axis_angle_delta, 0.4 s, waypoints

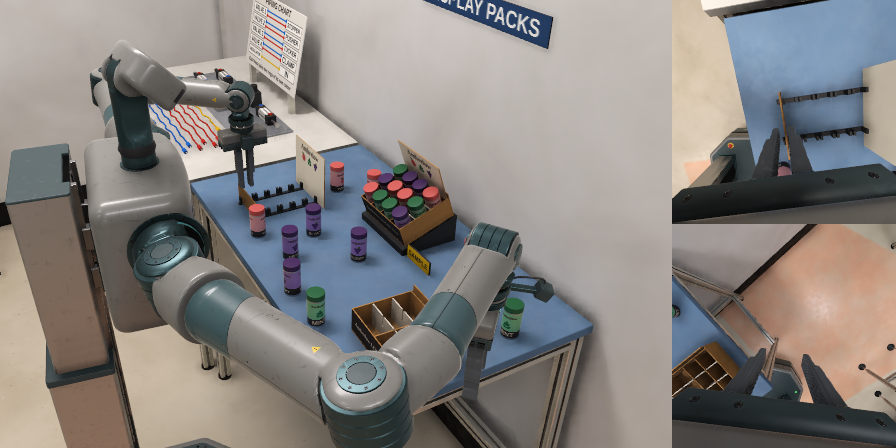R 523 -437 198, 0 0 -100, -63 -77 0, 66. L 349 556 98, 0 0 -100, 99 14 0, 16. Base. Camera 24 -1156 1025, 28 80 -53, 94 -33 0

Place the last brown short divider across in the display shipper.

right position: 0.0 0.0 0.0
left position: 0.1 -0.1 -4.6
base: 0.0 0.0 0.0
